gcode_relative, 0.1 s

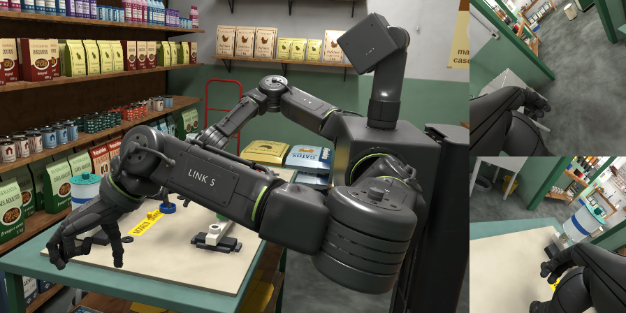R 547 -113 144, -1 1 -100, 96 29 -1, 31, tips 13 17 104, 20 61 105, 5 61 105, -9 34 55, -18 33 50. L 529 409 264, 0 0 -100, -98 -21 0, 69, tips 13 2 105, 20 -80 105, 5 -80 105, -8 -33 55, -18 -33 50. Base. Camera 243 923 598, 14 -95 -28, -99 -16 5

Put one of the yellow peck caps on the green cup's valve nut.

T1 G91 G1 X14.6 Y-15.9 Z-7.0 A0.0 B-0.2 C0.1 S31.2
T1 M100 (thumb) 0.1 -3.1 0.6
T1 M100 (index) 0.0 1.5 0.4
T1 M100 (middle) 0.5 1.6 0.4
T2 G91 G1 X0.0 Y0.0 Z0.0 A0.0 B0.0 C0.0 S69.0
